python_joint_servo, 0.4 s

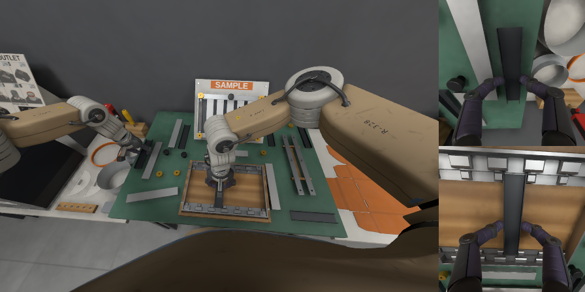R joints 86 -6 -114 91 -66 -5 109, 303 -41 29, -1 0 -100, 21 98 0, 30, tips 0 -23 146, 0 24 147. L joints 80 29 -104 64 -58 -5 25, 515 294 24, 21 -4 -98, 18 98 0, 26, tips 0 22 146, 0 -21 146. Torso joints 598. Base. Camera 91 -8 598, 58 -8 -81, -14 -99 0
right.servo_j([1.498, -0.100, -1.993, 1.591, -1.154, -0.083, 1.897])
right.gripper.move(0.030)
right.move_thumb(0.000, -0.023, 0.146)
right.move_index(0.000, 0.024, 0.147)
left.servo_j([1.398, 0.498, -1.817, 1.111, -1.013, -0.093, 0.444])
left.gripper.move(0.026)
left.move_thumb(0.000, 0.022, 0.146)
left.move_index(0.000, -0.021, 0.146)
torso.move(0.598)
base.move(0.000, 0.000, 0.000)

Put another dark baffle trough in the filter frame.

right.servo_j([1.528, -0.088, -1.967, 1.625, -1.177, -0.067, 1.918])
right.gripper.move(0.037)
right.move_thumb(0.000, -0.027, 0.146)
right.move_index(0.000, 0.027, 0.146)
left.servo_j([1.459, 0.492, -1.778, 1.443, -1.167, -0.234, 0.740])
left.gripper.move(0.010)
left.move_thumb(0.000, -0.005, 0.134)
left.move_index(0.000, 0.016, 0.126)
